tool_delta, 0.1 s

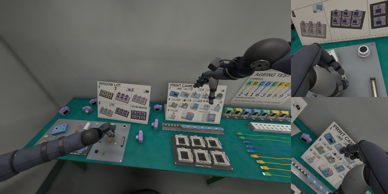R 262 271 347, 0 100 0, -11 0 99, 96, tips 15 -12 123, 21 106 124, 4 106 125, -13 107 122, -28 104 102. L -214 601 333, 27 96 8, 29 0 -96, 5, tips 15 -31 125, 16 -57 126, 7 -45 62, -10 -43 56, -22 -41 51. Base. Camera 658, 0 65 76, 100 0 0

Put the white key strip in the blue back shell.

R501500500 L463500488497500509495t501489497i501510497m500500500r500500500l500500500 B500500500
